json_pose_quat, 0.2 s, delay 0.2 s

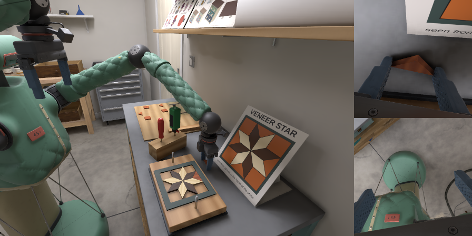R 429 -205 410, 0 0 -100, 0 -100 0, 110. L 905 -59 16, 0 0 -100, 25 -97 0, 57. Camera 783 -668 553, -2 89 -45, 100 2 0
{"right": {"position": [0.429, -0.205, 0.410], "rotation": [0.000, 1.000, 0.000, -0.001], "gripper": 0.110}, "left": {"position": [0.905, -0.059, 0.016], "rotation": [0.002, -0.992, -0.128, 0.000], "gripper": 0.057}}

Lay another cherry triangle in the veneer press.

{"left": {"position": [0.902, -0.060, 0.015], "rotation": [0.001, -0.992, -0.128, 0.000], "gripper": 0.053}}
